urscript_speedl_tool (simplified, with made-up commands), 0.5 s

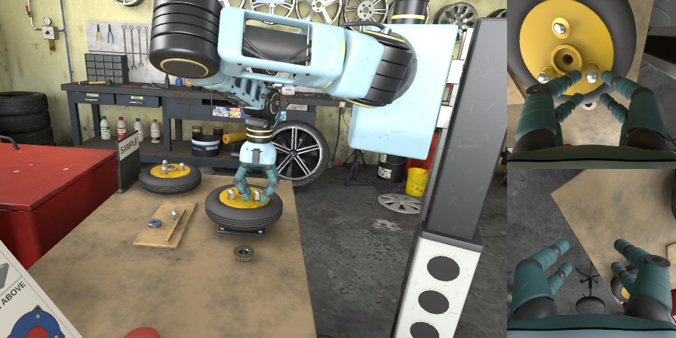R 37 256 1047, 0 100 0, -49 0 -87, 58, tips 18 -37 131, 19 37 131, -19 37 131, -19 -37 131. L 23 321 722, 0 100 0, 99 0 -14, 25, tips 19 20 131, 19 -21 131, -19 -20 131, -19 20 131. Base. Camera 426, 2 34 94, 100 -5 0

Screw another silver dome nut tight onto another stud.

right: speedl(in_tool([0.000, 0.000, 0.000, 0.00, 0.00, 0.00]), a=5)
right: rq_move(122)
right: set_thumb([0.000, 0.000, 0.000])
right: set_index([0.000, 0.000, 0.000])
right: set_middle([0.000, 0.000, 0.000])
right: set_ring([0.000, 0.000, 0.000])
left: speedl(in_tool([0.020, 0.033, 0.000, 0.00, 0.01, -2.18]), a=5)
left: rq_move(198)
left: set_thumb([0.000, 0.000, 0.000])
left: set_index([0.000, 0.000, 0.000])
left: set_middle([0.000, 0.000, 0.000])
left: set_ring([0.000, 0.000, 0.000])
set_base([0.000, 0.000, 0.000])
